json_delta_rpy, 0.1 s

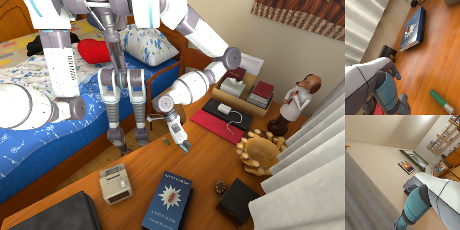R 763 -147 584, 75 66 -2, 63 -71 31, 119, tips 21 -14 152, 30 130 154, 6 130 155. L 338 366 45, -14 40 -91, -93 -37 -2, 29, tips 24 -24 134, 24 -93 136, 9 -54 93. Camera 850 250 833, -67 6 -74, 3 100 5

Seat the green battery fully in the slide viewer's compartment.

{"left": {"position": {"x": -4.2, "y": -9.3, "z": -1.7}, "rotation": {"roll": 0.2, "pitch": -0.1, "yaw": 3.2}}}
